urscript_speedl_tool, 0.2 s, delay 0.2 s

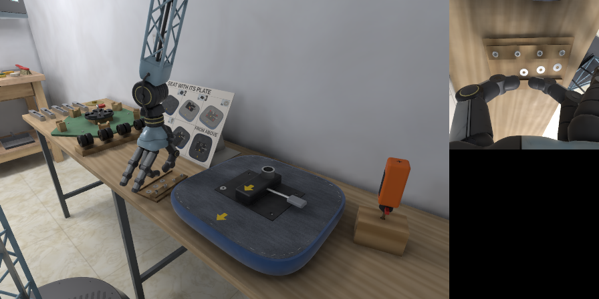R -225 466 813, 0 100 0, -61 0 -80, 14, tips 0 -20 158, 30 124 157, 0 17 160, -30 125 157. Base. Camera 1288, -1 43 91, 100 2 0

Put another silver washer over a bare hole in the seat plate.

speedl(in_tool([0.003, -0.001, 0.066, 0.00, 0.00, -0.08]), a=5)
rq_move(223)
set_thumb([0.000, 0.000, 0.000])
set_index([0.000, 0.000, 0.000])
set_middle([0.000, 0.000, 0.000])
set_ring([0.000, 0.000, 0.000])
set_base([0.000, 0.000, 0.00])
